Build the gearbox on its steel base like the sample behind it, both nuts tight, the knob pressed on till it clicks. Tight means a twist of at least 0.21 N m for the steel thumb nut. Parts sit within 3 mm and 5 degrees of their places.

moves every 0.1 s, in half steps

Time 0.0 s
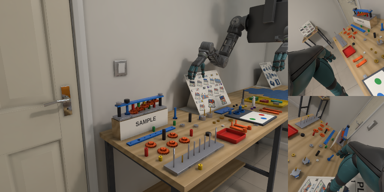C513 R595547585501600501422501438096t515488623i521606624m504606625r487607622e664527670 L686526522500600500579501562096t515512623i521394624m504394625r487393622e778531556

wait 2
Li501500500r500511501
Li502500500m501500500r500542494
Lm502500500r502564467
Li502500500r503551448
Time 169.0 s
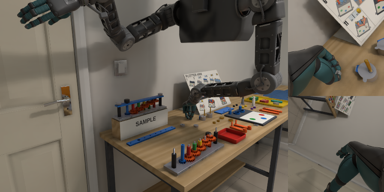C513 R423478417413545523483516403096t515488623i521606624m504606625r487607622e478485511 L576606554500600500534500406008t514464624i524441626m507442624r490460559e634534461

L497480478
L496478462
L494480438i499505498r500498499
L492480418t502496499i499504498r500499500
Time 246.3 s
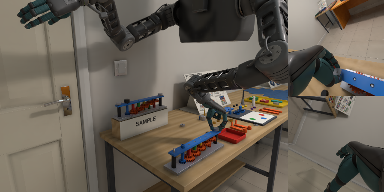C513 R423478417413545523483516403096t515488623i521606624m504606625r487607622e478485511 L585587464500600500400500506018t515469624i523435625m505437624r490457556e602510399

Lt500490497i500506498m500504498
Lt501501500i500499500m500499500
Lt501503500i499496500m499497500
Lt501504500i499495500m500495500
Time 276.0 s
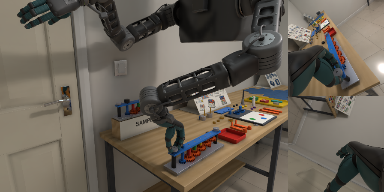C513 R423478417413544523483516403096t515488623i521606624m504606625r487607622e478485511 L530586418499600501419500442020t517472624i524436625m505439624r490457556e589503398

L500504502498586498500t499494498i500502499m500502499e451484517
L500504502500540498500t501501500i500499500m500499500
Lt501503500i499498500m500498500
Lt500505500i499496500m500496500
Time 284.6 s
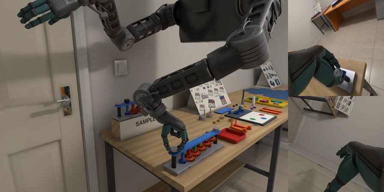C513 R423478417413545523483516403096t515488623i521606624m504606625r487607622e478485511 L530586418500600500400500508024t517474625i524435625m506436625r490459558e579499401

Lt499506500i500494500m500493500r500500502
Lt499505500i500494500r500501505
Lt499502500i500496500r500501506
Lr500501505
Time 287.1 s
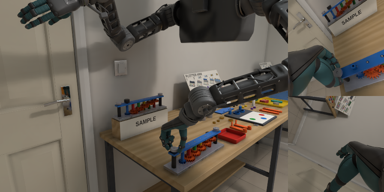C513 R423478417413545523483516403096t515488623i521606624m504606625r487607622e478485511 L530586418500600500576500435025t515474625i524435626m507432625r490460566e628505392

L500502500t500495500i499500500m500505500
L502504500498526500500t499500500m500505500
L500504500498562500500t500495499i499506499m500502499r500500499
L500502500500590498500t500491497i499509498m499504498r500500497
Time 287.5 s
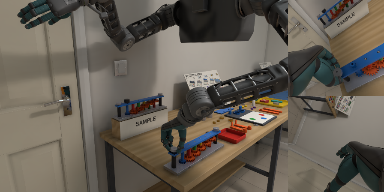C513 R423478417413545523483516403096t515488623i521606624m504606625r487607622e478485511 L529587418500600499562500422023t515473625i524434626m507436626r490460566e625505392

L502500502500606498500t501487496i499511497m499504497
L502500502500614500500t501489497i499510497m500504498r500500497
L500498502500616500500t501492498i499508498m500503499r500500497
L500498502500618500500i499507498
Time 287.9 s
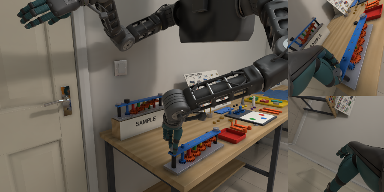C513 R423478417413544523483516403096t515488623i521606624m504606625r487607622e478485511 L530587418499600500488500401021t515471624i524436626m506436624r490460562e605506394

L500498502500618498500t501491498r500499497
L500498502500616498500t501488497i499507498r500499497
L500498502498616500500t501487497i499507498m500503499e423478523
L500498500498618500500t501486496i499508498r500499497
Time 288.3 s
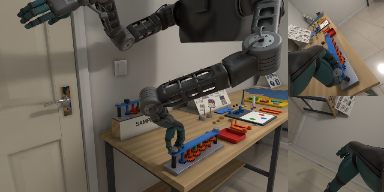C513 R423478417413544523483516403096t515488623i521606624m504606625r487607622e478485511 L530586418500600500418500442021t516472624i524437625m506437625r490459558e587503399

L500496500498618500500
L500496502500602500500t500491498i499505499m500502499r500500499
L500496502500560500500t500498500i499501500m500501500r500501501
Lt500502500i500499500m500499500r500501502
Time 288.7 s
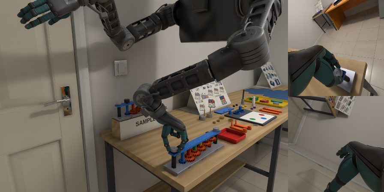C513 R423478417413545523483516403096t515488623i521606624m504606625r487607622e478485511 L530586418500600500400500506021t516472625i524436626m506437625r490459557e580499401

L500498500498504500500t499504500i500497500m500496500
Lt499506500i500493500m500493500r500500502
L500500500500500500500i500493499r500500504
Lt500502499i500496499r500501505
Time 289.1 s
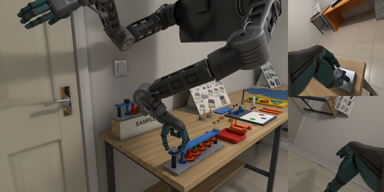C513 R423478417413545523483516403096t515488623i521606624m504606625r487607622e478485511 L530586418500600500400500508033t515478625i524430626m506430625r490459560e580499401

Lr500501505
Lt500499500m501499500r500500504
L500498500
L500496500500486500500
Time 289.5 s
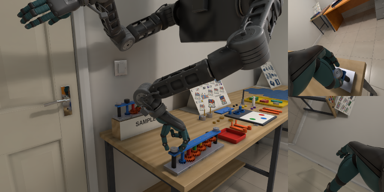C513 R423478417413545523483516403096t515488623i521606624m504606625r487607622e478485511 L530586418500600500400500508034t515478624i524429625m506429625r490460565e580499401

L500498500500444500500e511506495
L500500500500404500500
L500500498500386500500
L502502500500384500500
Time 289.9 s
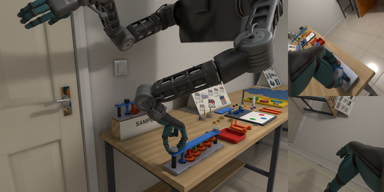C513 R423478417413545523483516403096t515488623i521606624m504606625r487607622e478485511 L529585418500600499412500453034t515477625i524429625m507429625r490460566e585502400

L502502498502384500500e570516476
L502502498502384500500
L500500498500384500500
L500502500500384500500e606510478
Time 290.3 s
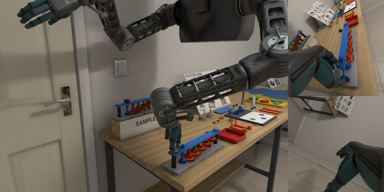C513 R423478417413545523483516403096t515488623i521606624m504606625r487607622e478485511 L530586418501600499476499403034t515477625i524429625m507429625r490460566e601505395

L500500500500382502500
L502500498500384502500
L502500500500390502500
L500500502500400502500t500495500i499505500m500505500e586504507
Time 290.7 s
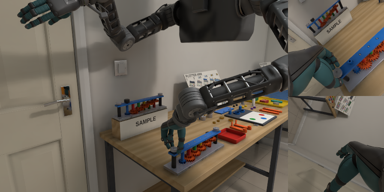C513 R423478417413545523483516403096t515488623i521606624m504606625r487607622e477485511 L530586418502600500555499416034t515477625i524429625m507429625r490460566e623506393

L498502502501436504500i499510500m500510500
L500504502t500495500m500504500
Lt500495500i500504500m500499500
L502502498498506500500t500497499i500500499m500501499
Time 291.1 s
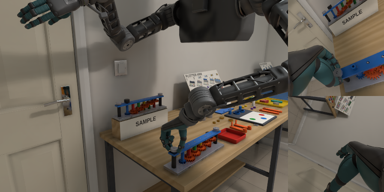C513 R423478417413545523483516403096t515488623i521606624m504606625r487607622e478485511 L530586418500600500576500435024t516473625i524435626m507434625r490460566e629507394

L500502500498540500500t500492498i499503499m499505499r500500499
L498502500500578500500t500489497i499507498m499508498r500500497
L498502500500602500500t500489497i499509498
L500500502500612500500t500488497r500500497
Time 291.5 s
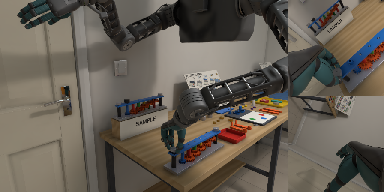C513 R423478417413545523483516403096t515488623i521606624m504606625r487607622e478485511 L530587418500600500539500408021t516471624i524435625m506435625r490459563e619507394

L500500502500618500500t500488496r500500497
L500500502500618498500e386486513
L500500502500618498500r500499497
L498498502500618498500e398476521
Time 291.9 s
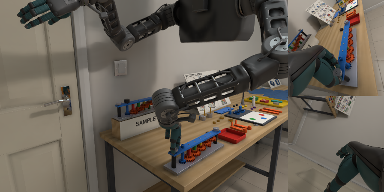C513 R423478417413544523483516403096t515488623i521606624m504606625r487607622e478485511 L530586418499600500458500409021t516472624i524436625m506436625r490459560e597505396

L500498502498618500500t500487497r500499497
L500498502498618500500
L500498502498618498500e441476519
L498498502498618498500t500487497i499505499m500504499r500499498
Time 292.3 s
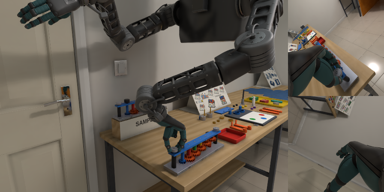C513 R423478417413544523483516403096t515488623i521606624m504606625r487607622e478485511 L530586418499600500405500470021t516472624i524436625m506436625r490458557e583501400

L498496502500586500500t500494498i499502499m500502499r500499500
L500498502500540500500t500501500i500500499m500499500r500500501
Lt499503500i500498500m500498500
Lt499505500i500496500m500495500
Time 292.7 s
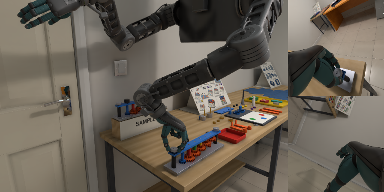C513 R423478417413545523483516403096t515488623i521606624m504606625r487607622e478485511 L530586418500600500400500508024t516474624i524435625m506435625r490458558e579498401

Lt499505500i500494500m500494500r500501503
Lt500503500r500501505
Lt500501500r500501505
Lr500501505
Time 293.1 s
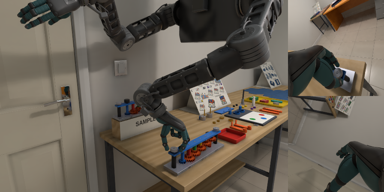C513 R423478417413545523483516403096t515488623i521606624m504606625r487607622e478485511 L530586418500600500400500508034t515478624i524429625m506429625r490459562e579498401

L500498500
L500496500
Lm501500500r500500501
L500498500
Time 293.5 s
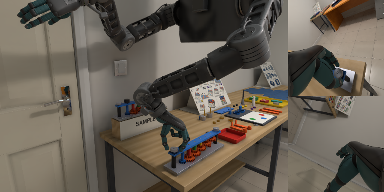C513 R423478417413545523483516403096t515488623i521606624m504606625r487607622e478485511 L530586418500600500400500508034t515478624i524429625m506429625r490460566e579498401

hold
hold
L500500500500454500500
L500500500500406500500
L502502498500384498500e540518487
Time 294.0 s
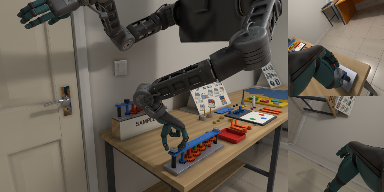C513 R423478417413545523483516403096t515488623i521606624m504606625r487607622e478485511 L530585418499600500403499476034t515478624i524429625m507429625r490460566e582500400

L502502498500384498500
L500502498500384500500
L502502498502384500500
L502500498502384502500e594512473
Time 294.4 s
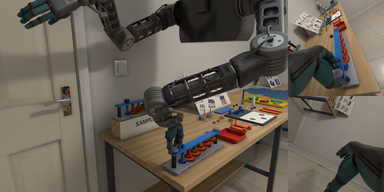C513 R423478417413545523483516403096t515488623i521606624m504606625r487607622e477485511 L530586418501600499452500412034t515478624i524429625m507429625r490460566e595504396

L500500498500384502500
L500500498500384500500
L502502500500384502500
L502500500500392502500e598494490
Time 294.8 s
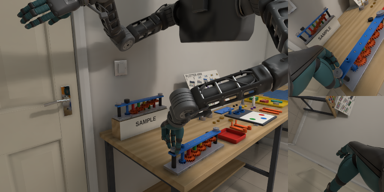C513 R423478417413545523483516403096t515488623i521606624m504606625r487607622e478485511 L530586418501600499534499406034t515478624i524429625m507429625r490460566e616506393

L502500500500400502500t500499500m500501500
L498500502500428502500t500490500i500510500m500505500e559500505
L499502504500464502500
L498504502t500495500i500504500m500505500
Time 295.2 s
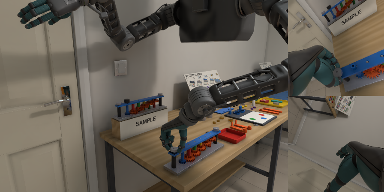C513 R423478417413545523483516403096t515488623i521606624m504606625r487607622e478485511 L530586418501600500576500435024t515472625i524434626m507433625r490460566e628505393

L500502498498500502500t500501500i499498500m500505500
L502504500498526500500t500499500i499500500m500502500
L500502500500562500500t500493498i499506499m499501499
L500500500500590500500t501490497i499508498m499503498r500500497
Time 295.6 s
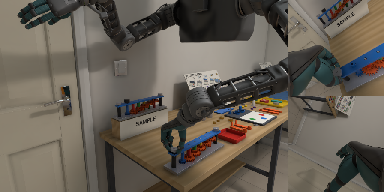C513 R423478417413545523483516403096t515488623i521606624m504606625r487607622e478485511 L530587418500600500562499422023t515472625i524433626m506435625r490460566e625505393

L500500502500606500500t500493498i500506499m500502499
L498498502500614500500t500493498i499506499m500503499
L498498502500616500500t500491498i499506499m500504499r500500497
L500498502500618500500t501489497i499507498
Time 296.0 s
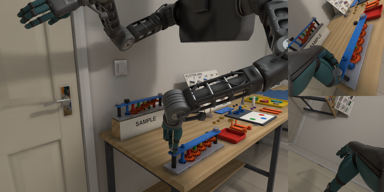C513 R423478417413544523483516403096t515488623i521606624m504606625r487607622e478485511 L530587418499600500488500401021t515471624i524435626m506435625r490460562e605506395

L500498502500618498500t501487497m500505498r500500497
L500498502498618498500t501486496i499507498r500499497e409480522
L500498502498616500500t501485496i499507498
L500496502498616500500r500499497
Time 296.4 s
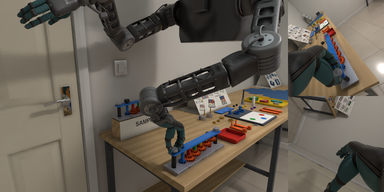C513 R423478417413544523483516403096t515488623i521606624m504606625r487607622e478485511 L530587418499600500418500443020t515471624i524436625m506436625r490459558e587503399

L500496502498616500500r500499498
L500496502498604500500t500490498i499505499m500503499e464478506
L500496502500562498500t500498500i500501500m500501500r500500501
L500496500500522500500t500502500i500499500m500498500
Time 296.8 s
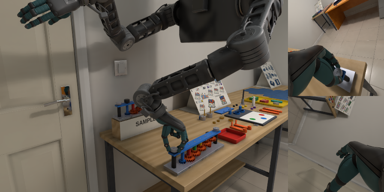C513 R423478417413545523483516403096t515488623i521606624m504606625r487607622e478485511 L530586418500600500400500506021t516472625i524435626m506436625r490458557e579499401

Lt500503500i500497500m500496500
Lt499505500i500493500m500494500r500501502
Lt499505499m500495500r500501505
Lt500503499i500497499r500501506
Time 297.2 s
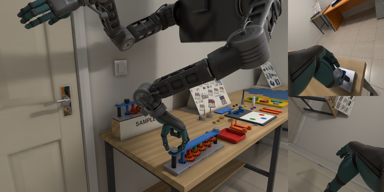C513 R423478417413545523483516403096t515488623i521606624m504606625r487607622e478485511 L530586418500600500400500508032t515477625i524429626m506430625r490459560e580499401

Lt500501500r500501505
Lr500500503
L500498500r500500502
L500498500500486500500
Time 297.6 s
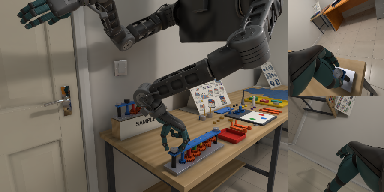C513 R423478417413545523483516403096t515488623i521606624m504606625r487607622e478485511 L530586418500600500400500508034t515478625i524429625m506429625r490460565e580499401

L500498500500444500500m500499501
L502500500500406498500
L502500498500386498500
L502502500500384500500e557516479
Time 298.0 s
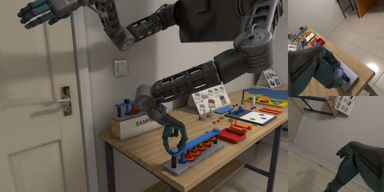C513 R423478417413545523483516403096t515488623i521606624m504606625r487607622e478485511 L530586418500600500412500453034t515478625i524429625m506428626r490460566e585502400

L502502498500384500500
L500500498500384500500
L500500498502384500500
L502502498500384502500e605510476
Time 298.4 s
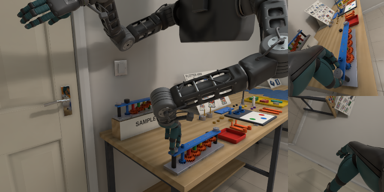C513 R423478417413545523483516403096t515488623i521606624m504606625r487607622e478485511 L530586418501600499476500403034t515478625i524429625m506428626r490460566e601505395

L502502498500384502500
L500500500500386502500
L500500502500390502500
L500500502500400502500t500494500i500505501m500506500e588504509
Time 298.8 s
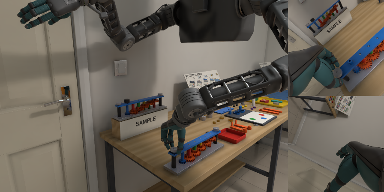C513 R423478417413545523483516403096t515488623i521606624m504606625r487607622e477485511 L530586418501600500555499416034t515478625i524429625m506428626r490460566e623506393

L500500502501436504500i500510501
L498502502t500494499i500504500m500506499
Lt500495499m500501499
L500502500498508500500t500497499i499504499m500502499
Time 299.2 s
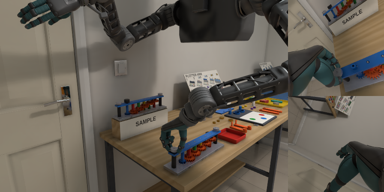C513 R423478417413545523483516403096t515488623i521606624m504606625r487607622e478485511 L530587418500600500576500435023t515472624i524433626m506434625r490460566e629507394

L500502502498540500500t500493499i499508499m500504499r500500499
L500502502500578500500t500491498i499510498m500506498r500500497
L500502500500602500500
L500500502500612500500t501489497r500500497
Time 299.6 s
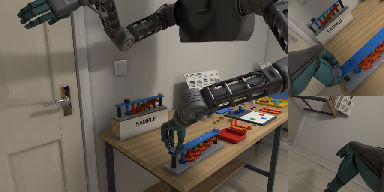C513 R423478417413544523483516403096t515488623i521606624m504606625r487607622e478485511 L530587418499600500539500408021t515472624i525436626m506436625r490460563e619507394

L500500502500616498500t501487496i498509497m500505498r500500497e389492506
L500500502500618498500t502486496
L500500502500618498500i498508498r500499497
L500498502500616500500r500499497e402478522
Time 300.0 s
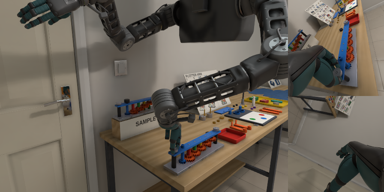C513 R423478417413544523483516403096t515488623i521606624m504606625r487607622e478485511 L530587418500600500458500409021t515472624i524436625m506436624r490459560e597505396

L500498502498616500500
L500498502498618500500r500499498
L500498502498618498500t501488497i499508498m500504499r500499498e442478517
L500498500498616498500
